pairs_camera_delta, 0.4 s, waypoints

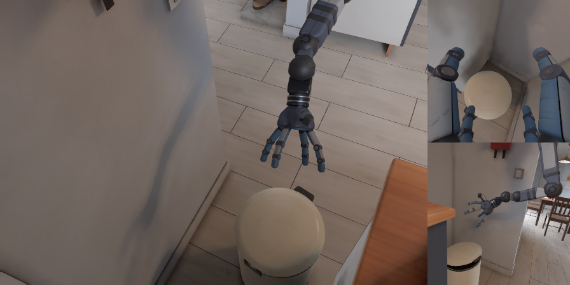R 210 53 994, -10 99 7, -76 -12 63, 150, tips 0 -86 147, 86 0 147, 0 86 147, -86 0 146. Base. Camera 1682, -10 -57 -82

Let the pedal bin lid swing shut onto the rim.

position x=+0 y=-17 z=-12 rotation rx=-0.2 ry=+0.0 rz=-0.1 thumb thumb_x=+0 thumb_y=+0 thumb_z=+0 index index_x=+0 index_y=+0 index_z=+0 middle middle_x=+0 middle_y=+0 middle_z=+0 ring ring_x=+1 ring_y=+0 ring_z=+0 | base forward=+0 left=+0 turn_left=+0.0
